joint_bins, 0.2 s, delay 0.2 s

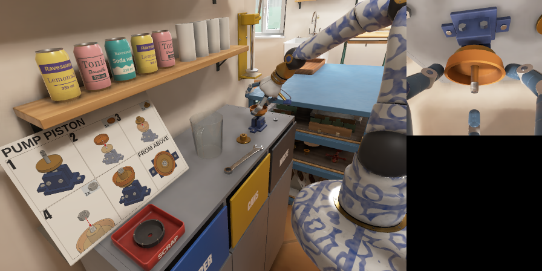R joints 88 28 63 114 -19 19 -76, 535 -249 111, 62 -4 -79, 44 85 30, 89, tips 0 -53 147, 46 27 147, -43 25 147. Torso joints 510. Base. Camera 62 588 485, 61 -64 -48, -75 -66 -8

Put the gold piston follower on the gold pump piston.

136 114 140 129 134 153 127 129 128 135 126 122 124 127 134 124 124 128 128 128 128
